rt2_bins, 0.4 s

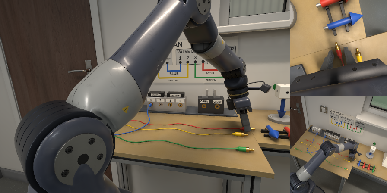R 569 -346 19, 1 -26 -97, -100 1 -1, 33. Camera -122 -190 318, 91 31 -25, 31 -95 -6

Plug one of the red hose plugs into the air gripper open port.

0 128 128 125 128 128 128 178
